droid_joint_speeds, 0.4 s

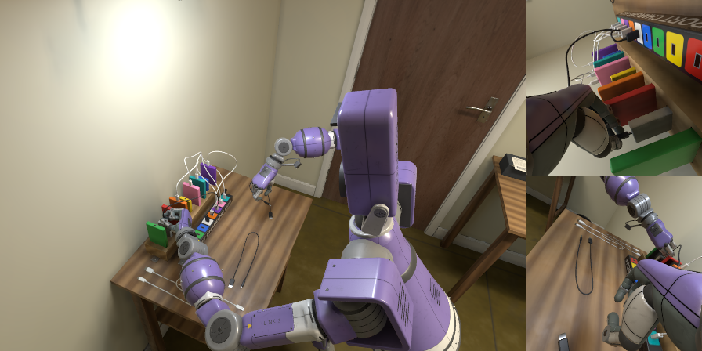R joints 100 75 -85 102 115 -53 -57, 462 -273 119, 2 3 -100, 34 94 4, 10, tips 17 30 106, 18 65 108, 6 43 74, -10 40 66. L joints 83 24 -69 74 12 -9 -31, 720 1 143, 96 -2 -26, 1 100 -6, 0, tips 12 -38 124, 23 -53 125, 6 -53 125, -10 -43 56. Torso joints 400. Base. Camera 177 598 1049, 24 -71 -66, -92 -38 8

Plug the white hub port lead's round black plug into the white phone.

[0.00, 0.00, 0.00, 0.00, 0.00, 0.00, 0.00, 0.90, 0.000, 0.000, 0.000, 0.000, 0.000, 0.000, 0.000, 0.000, 0.000, 0.000, 0.000, 0.000, -0.01, 0.00, 0.00, -0.02, -0.01, 0.01, 0.00, 1.00, 0.000, 0.000, 0.000, 0.000, 0.000, 0.000, 0.000, 0.000, 0.000, 0.000, 0.000, 0.000, 0.000, 0.000, 0.000, 0.000]
